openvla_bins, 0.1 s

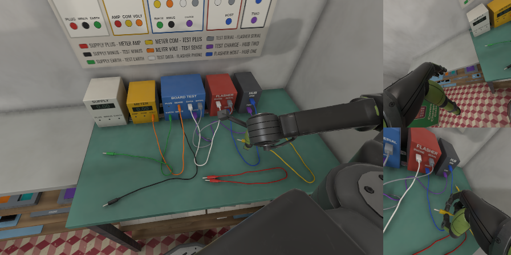R 193 54 608, -3 63 77, 51 -66 56, 0, tips 18 35 106, 22 55 108, 6 45 62, -10 44 55, -22 43 51. L -437 179 264, 0 65 76, 49 66 -57, 96, tips 15 12 123, 21 -106 124, 4 -106 125, -13 -107 122, -28 -104 102. Base. Head -29 49. Camera 576, 0 -65 -76

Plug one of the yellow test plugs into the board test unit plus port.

124 127 129 130 131 131 0 128 128 128 128 128 128 128 128 128 128 128 128 128 128 128 128 128 128 128 128 128 255 128 128 128 128 128 128 128 128 128 128 128 128 128 128 128 128 128 128 128 128
